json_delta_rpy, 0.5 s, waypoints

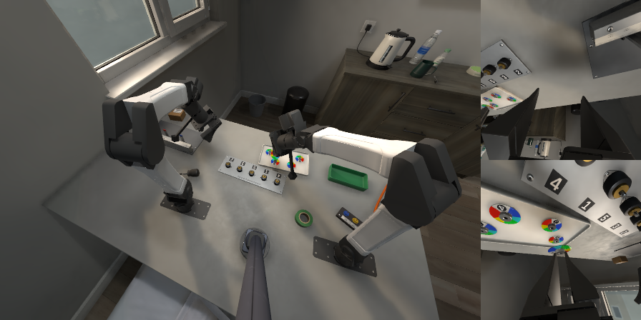R 368 -2 74, 47 41 -78, -65 76 0, 15. L 350 324 107, 33 -24 -92, 64 77 3, 75. Camera -91 21 635, 55 17 -82, 29 -96 0

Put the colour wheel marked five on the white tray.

{"right": {"position": {"x": 49.3, "y": -42.4, "z": -19.3}, "rotation": {"roll": 0.1, "pitch": -0.1, "yaw": -4.6}, "grip": 0.16}}
